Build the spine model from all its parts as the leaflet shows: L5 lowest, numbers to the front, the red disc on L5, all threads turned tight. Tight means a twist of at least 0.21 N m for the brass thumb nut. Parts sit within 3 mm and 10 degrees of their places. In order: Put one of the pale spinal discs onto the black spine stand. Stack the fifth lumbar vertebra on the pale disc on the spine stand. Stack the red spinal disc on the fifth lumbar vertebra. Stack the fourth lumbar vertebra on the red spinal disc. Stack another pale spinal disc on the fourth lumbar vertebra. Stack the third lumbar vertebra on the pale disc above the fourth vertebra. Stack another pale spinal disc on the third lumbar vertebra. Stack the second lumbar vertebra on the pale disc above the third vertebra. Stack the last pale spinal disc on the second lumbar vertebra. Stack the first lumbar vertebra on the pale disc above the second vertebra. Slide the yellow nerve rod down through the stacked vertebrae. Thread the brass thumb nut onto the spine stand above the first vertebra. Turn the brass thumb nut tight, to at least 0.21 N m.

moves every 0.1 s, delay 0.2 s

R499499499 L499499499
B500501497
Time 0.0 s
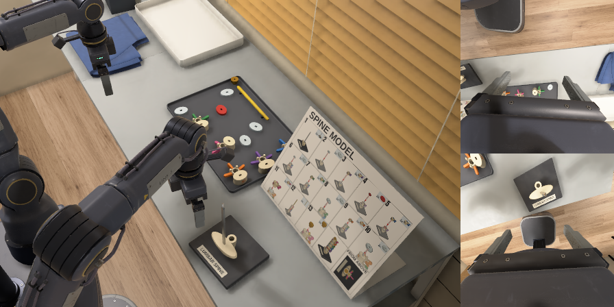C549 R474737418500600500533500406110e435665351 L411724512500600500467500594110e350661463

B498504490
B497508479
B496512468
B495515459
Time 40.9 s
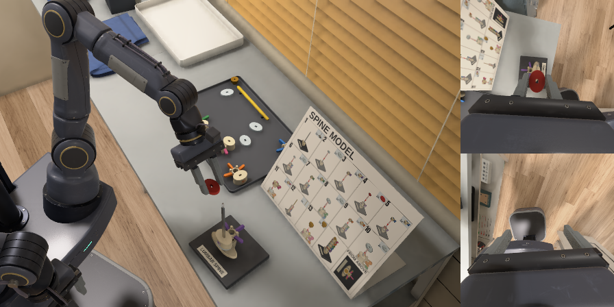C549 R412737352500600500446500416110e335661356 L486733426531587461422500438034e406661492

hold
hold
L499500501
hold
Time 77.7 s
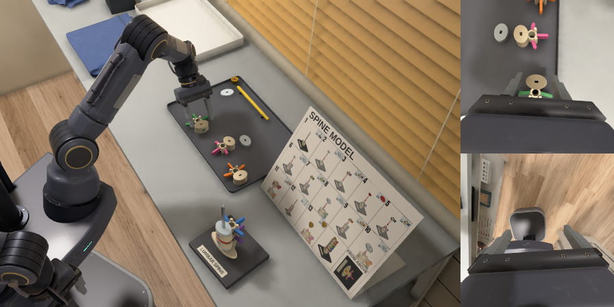C549 R412737352500600500446500416110e335661356 L474790534523587456411500453059e445685506

L499515500
L499510500
hold
L499502499
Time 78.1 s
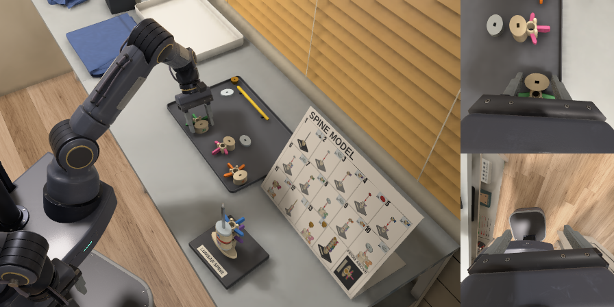C549 R412737352500600500446500416110e335661356 L474797534523587456411500454059e447689508

hold
hold
hold
L499498500500500500494
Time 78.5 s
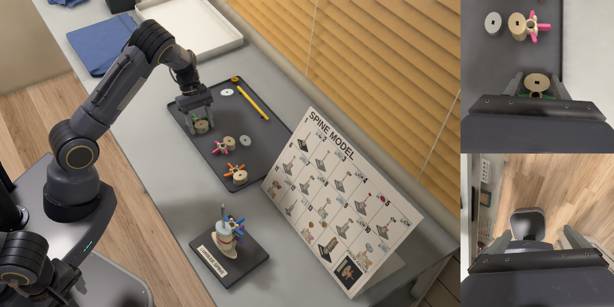C549 R412737352500600500446500416110e335661356 L474798534523587456411500454059e448689508

hold
hold
hold
hold
L499499500500500499494
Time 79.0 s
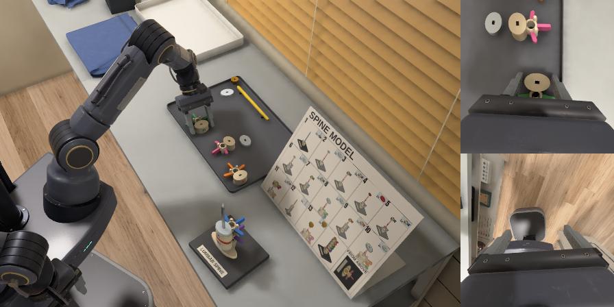C549 R412737352500600500446500416110e335661356 L474797534523587456411500454054e448689508

hold
L498499500500500500494
hold
hold
L499497499
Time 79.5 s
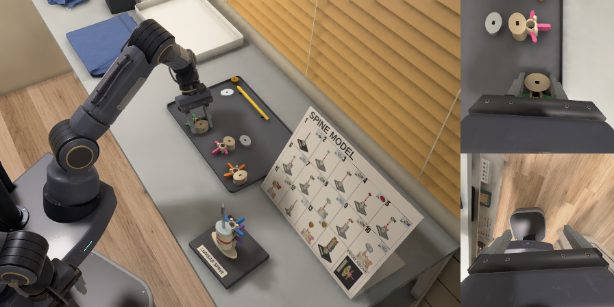C549 R412737352500600500446500416110e335661356 L474797534523587456411500454049e447689508

L499492499
L500483496500501500500
L500473492500502500500
L502467482500505500500
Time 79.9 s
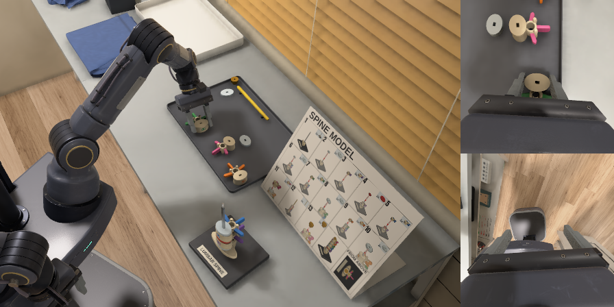C549 R412737352500600500446500416110e335661356 L474794533523587456411500454049e446687507

L504466469500509500500
L506468459500513500500
L507470455499514500500
L507471452499515500500
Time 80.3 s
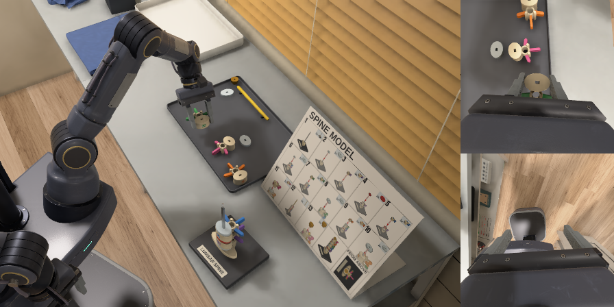C549 R412737352500600500446500416110e335661356 L476781522517587454406500465049e439676499

L507472453500515500500
L507471453500515500500
L506471453499515500500
L506472452499516500500
